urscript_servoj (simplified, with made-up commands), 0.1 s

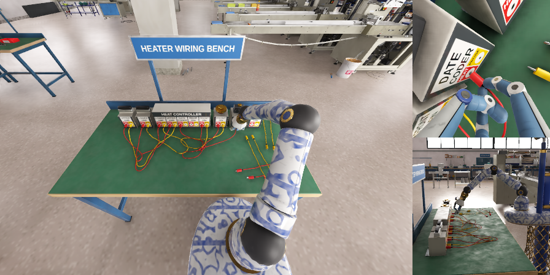R joints 28 49 34 90 -55 24 -147, 698 -53 48, 49 -1 -87, -87 -4 -49, 19, tips 0 28 100, 8 8 144, -9 8 144. Torso joints 540. Base. Head 0 49. Camera 17 151 712, 66 0 -75, 0 -100 0
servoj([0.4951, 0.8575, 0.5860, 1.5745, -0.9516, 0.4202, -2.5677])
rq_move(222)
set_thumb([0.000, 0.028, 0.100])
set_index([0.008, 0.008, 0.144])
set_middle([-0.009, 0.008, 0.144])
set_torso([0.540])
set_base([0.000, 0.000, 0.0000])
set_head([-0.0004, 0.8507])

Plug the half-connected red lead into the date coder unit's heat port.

servoj([0.4824, 0.8777, 0.5892, 1.5251, -0.9412, 0.4501, -2.5696])
rq_move(246)
set_index([0.002, 0.004, 0.141])
set_middle([-0.003, 0.005, 0.140])
set_base([0.000, 0.000, -0.0001])
